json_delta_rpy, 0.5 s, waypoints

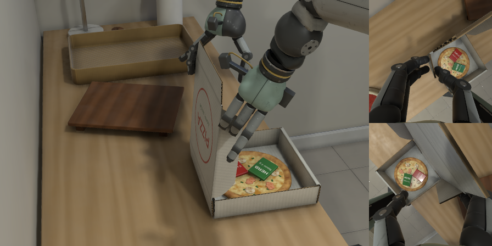R 509 -120 256, 19 23 -95, 82 -58 3, 97, tips 0 -58 145, 23 59 147, 0 57 147, -23 101 131. L 538 105 255, 31 -27 -91, -65 -76 1, 8, tips 0 16 145, 23 -11 146, 0 -9 147, -23 -79 145. Base. Camera 817 842 791, -19 -81 -56, -97 23 -1

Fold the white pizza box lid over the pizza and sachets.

{"right": {"position": {"x": -12.9, "y": -1.2, "z": 10.1}, "rotation": {"roll": 7.2, "pitch": 7.7, "yaw": 3.1}, "grip": 0.79, "thumb": {"thumb_x": 0.0, "thumb_y": -1.4, "thumb_z": -0.2}, "index": {"index_x": 0.0, "index_y": -0.1, "index_z": 0.3}, "middle": {"middle_x": 0.0, "middle_y": 0.4, "middle_z": -0.2}, "ring": {"ring_x": 0.0, "ring_y": 2.2, "ring_z": -2.1}}, "left": {"position": {"x": -19.8, "y": -8.5, "z": 9.8}, "rotation": {"roll": -3.6, "pitch": 10.0, "yaw": -18.7}, "grip": 0.40, "thumb": {"thumb_x": 0.0, "thumb_y": 21.9, "thumb_z": -0.7}, "index": {"index_x": 0.0, "index_y": -32.4, "index_z": -2.5}, "middle": {"middle_x": 0.0, "middle_y": -24.0, "middle_z": 0.0}, "ring": {"ring_x": 0.0, "ring_y": -23.8, "ring_z": -15.6}}}
